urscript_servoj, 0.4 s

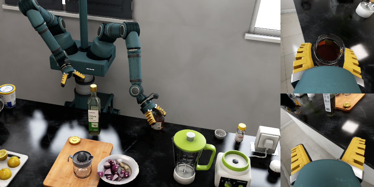R joints -10 46 13 136 -6 -49 149, 472 92 121, 62 62 -47, 70 -71 -1, 87. L joints 26 48 -12 88 55 -35 141, 595 613 54, 38 73 -57, 89 -46 0, 65. Torso joints 175. Camera 2154 764 1245, -82 -14 -55, -20 98 5
servoj([-0.1767, 0.8034, 0.2316, 2.3787, -0.1094, -0.8513, 2.6007]) # right
rq_move(0) # right
servoj([0.4517, 0.8445, -0.2087, 1.5424, 0.9563, -0.6089, 2.4630]) # left
rq_move(66) # left
set_torso([0.175])

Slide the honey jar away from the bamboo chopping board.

rq_move(2) # right
servoj([0.4517, 0.8448, -0.2087, 1.5421, 0.9572, -0.6087, 2.4620]) # left
rq_move(4) # left
